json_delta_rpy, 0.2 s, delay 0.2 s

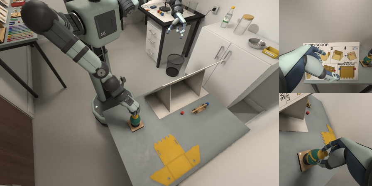R 549 -220 126, -1 0 -100, 98 22 -1, 15, tips 13 20 105, 18 59 106, 5 37 62, -9 34 56. L 473 206 344, 4 -71 -70, -100 -6 -1, 48, tips 12 2 105, 12 -81 105, 5 -36 62, -9 -33 55. Base. Camera 783 -452 701, -40 47 -79, 75 66 2

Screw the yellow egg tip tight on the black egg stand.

{"right": {"position": {"x": -1.1, "y": 6.4, "z": 0.5}, "rotation": {"roll": 0.1, "pitch": 0.1, "yaw": 0.0}}, "left": {"position": {"x": 0.6, "y": -1.1, "z": 0.0}, "rotation": {"roll": 0.1, "pitch": 0.1, "yaw": 0.0}, "grip": 0.61}, "base": {"forward": 0.1, "left": -0.6, "turn_left": -0.1}}
